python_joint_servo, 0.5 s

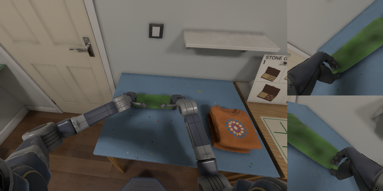R joints 19 16 -30 87 -2 -56 14, 566 -166 820, 15 0 -99, 99 0 15, 14, tips 15 30 125, 24 59 126, 7 60 125, -10 40 66, -21 39 60. L joints 35 50 -93 82 13 -53 59, 578 87 818, 14 -2 -99, -98 11 -15, 14, tips 15 -31 125, 24 -59 126, 6 -61 126, -10 -40 66, -21 -39 60. Torso joints 605. Base. Camera 109 3 1462, 64 2 -76, 4 -100 0
right.servo_j([0.331, 0.273, -0.516, 1.527, -0.033, -0.983, 0.236])
right.gripper.move(0.014)
right.move_thumb(0.015, 0.030, 0.125)
right.move_index(0.024, 0.059, 0.126)
right.move_middle(0.007, 0.060, 0.125)
right.move_ring(-0.010, 0.040, 0.066)
right.move_little(-0.021, 0.039, 0.060)
left.servo_j([0.610, 0.872, -1.615, 1.422, 0.221, -0.922, 1.030])
left.gripper.move(0.014)
left.move_thumb(0.015, -0.031, 0.125)
left.move_index(0.024, -0.059, 0.126)
left.move_middle(0.006, -0.061, 0.126)
left.move_ring(-0.010, -0.040, 0.066)
left.move_little(-0.021, -0.039, 0.060)
torso.move(0.605)
base.move(0.000, 0.000, 0.000)

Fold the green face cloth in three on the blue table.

right.servo_j([0.326, 0.288, -0.516, 1.502, -0.025, -0.985, 0.240])
right.gripper.move(0.000)
right.move_thumb(0.015, 0.032, 0.124)
right.move_index(0.024, 0.047, 0.124)
right.move_middle(0.006, 0.051, 0.126)
right.move_ring(-0.010, 0.040, 0.067)
left.servo_j([0.595, 0.877, -1.607, 1.396, 0.233, -0.910, 1.024])
left.gripper.move(0.000)
left.move_thumb(0.015, -0.035, 0.124)
left.move_index(0.024, -0.047, 0.125)
left.move_middle(0.007, -0.050, 0.125)
